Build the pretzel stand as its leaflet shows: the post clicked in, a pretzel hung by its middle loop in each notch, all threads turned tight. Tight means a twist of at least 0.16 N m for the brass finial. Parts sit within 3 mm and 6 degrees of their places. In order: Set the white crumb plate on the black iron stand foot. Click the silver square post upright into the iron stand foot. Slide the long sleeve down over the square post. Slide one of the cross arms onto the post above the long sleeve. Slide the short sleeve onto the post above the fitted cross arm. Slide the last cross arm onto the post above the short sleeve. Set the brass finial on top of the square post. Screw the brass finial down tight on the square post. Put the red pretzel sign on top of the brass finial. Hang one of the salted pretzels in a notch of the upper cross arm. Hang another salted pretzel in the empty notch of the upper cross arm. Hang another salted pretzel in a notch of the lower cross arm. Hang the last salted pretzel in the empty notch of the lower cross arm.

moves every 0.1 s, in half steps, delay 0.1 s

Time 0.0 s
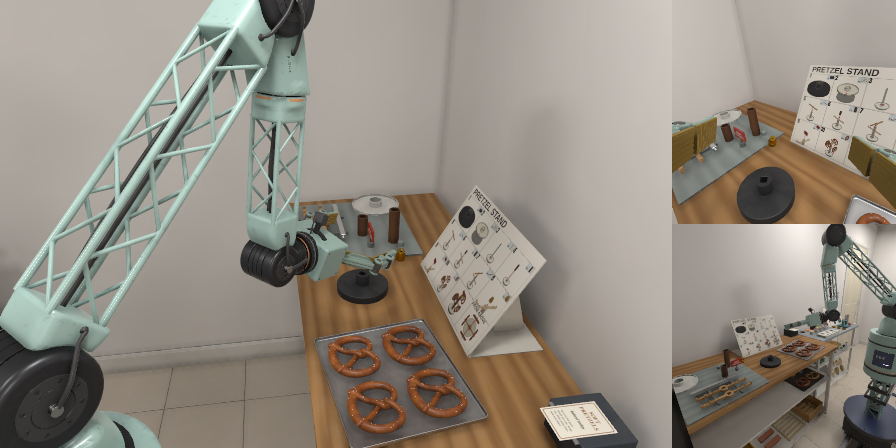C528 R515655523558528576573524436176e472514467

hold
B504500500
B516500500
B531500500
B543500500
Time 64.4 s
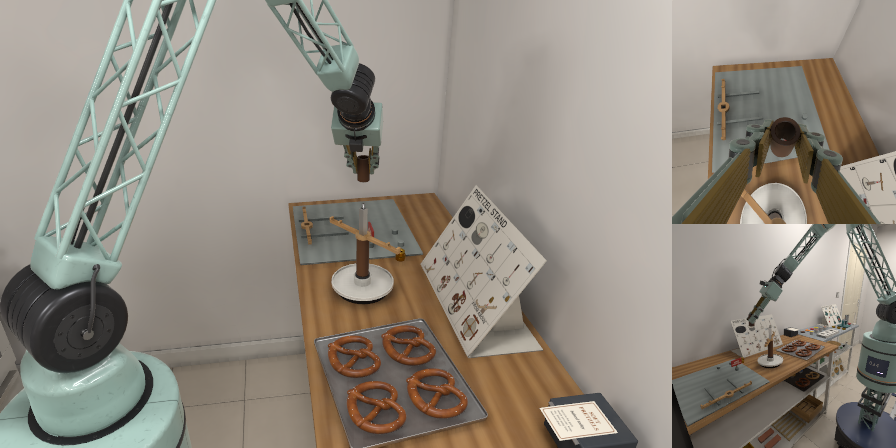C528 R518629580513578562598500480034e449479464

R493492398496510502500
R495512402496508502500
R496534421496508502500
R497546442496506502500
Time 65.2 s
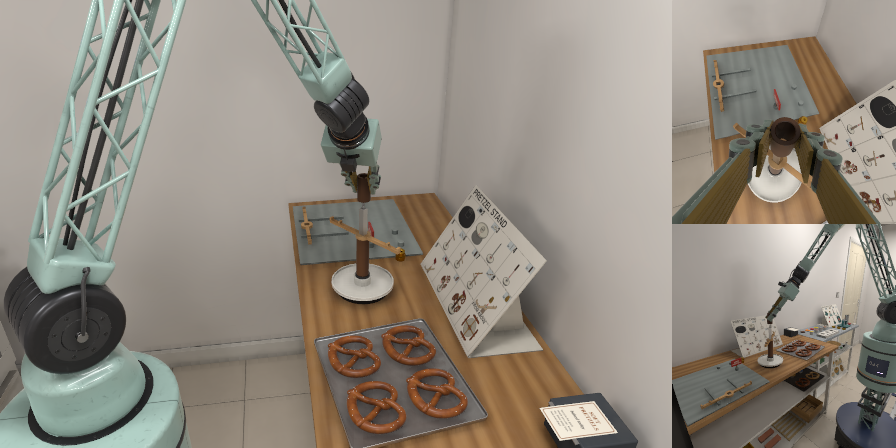C528 R517633553517579559596500472034e447474454

hold
R500510500
R501522502
R501526502
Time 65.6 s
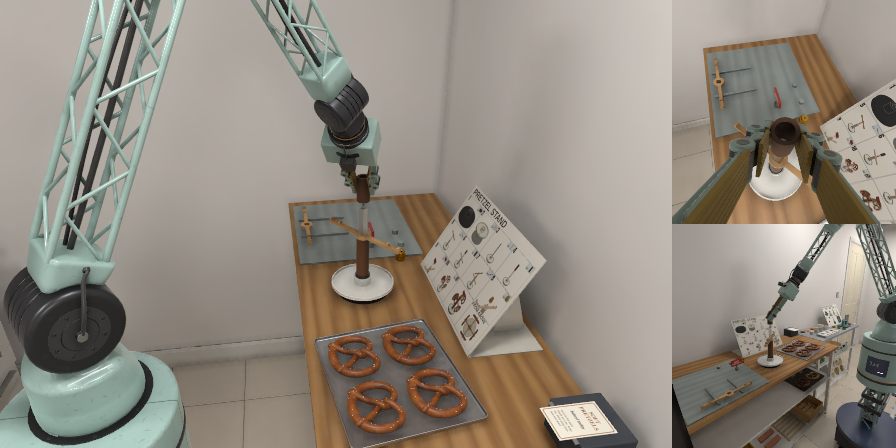C528 R517634553517579559596500472034e448475455

R500524500
R500516500
R501512502
R500510500498500501500
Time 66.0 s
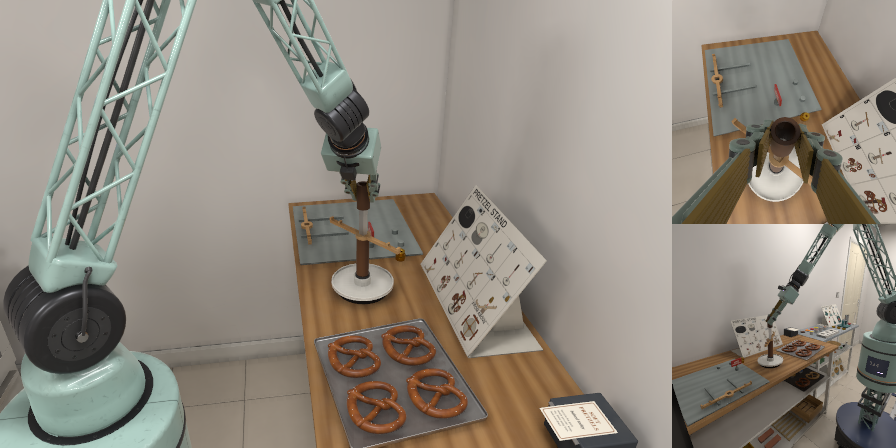C528 R517639553517579559596500472034e450477457

R500512500
R500524500
R500538500
R503552501
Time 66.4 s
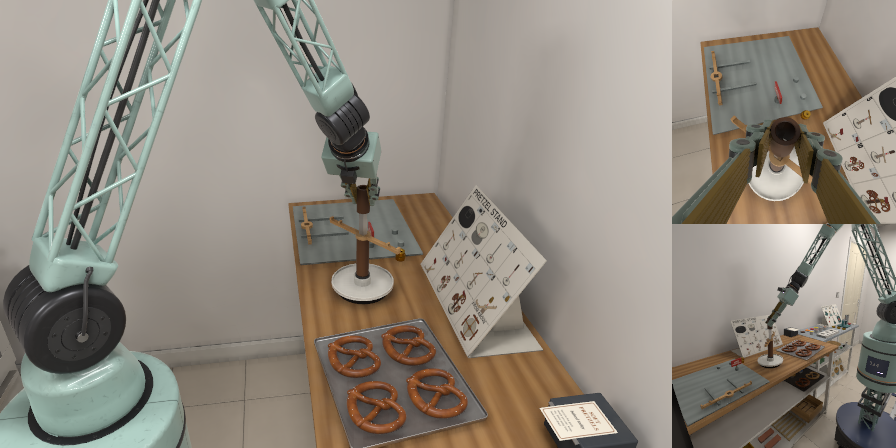C528 R517643553517580558596500472034e453479460

R500556500
R500552500
R499540498
R500530500
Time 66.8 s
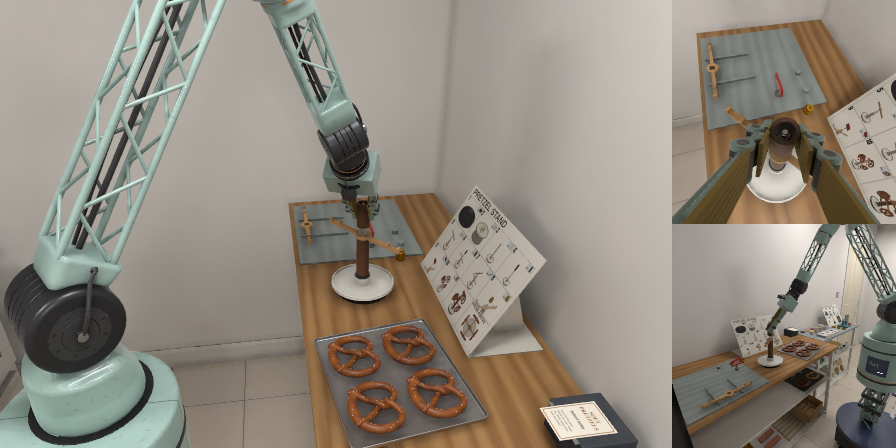C528 R517655553517579559596500472034e460485466

R500522500
R500512500
R500504500
R500502500
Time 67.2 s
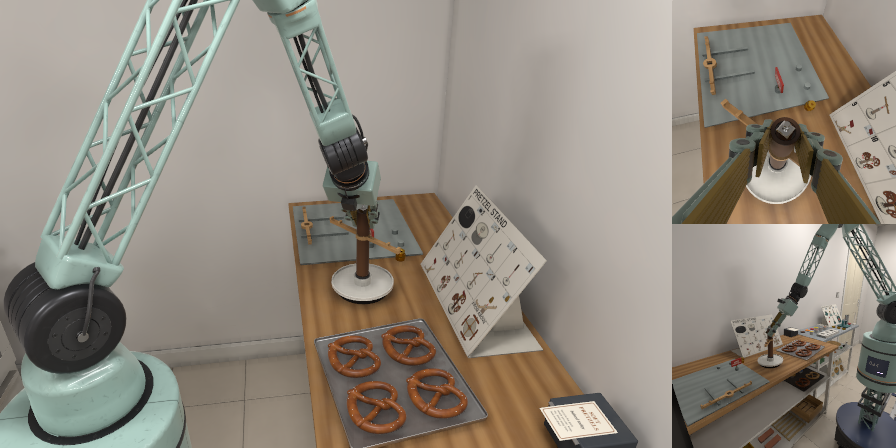C528 R517658553517579558596500472034e462487468

hold
R500502500500500500520
hold
hold
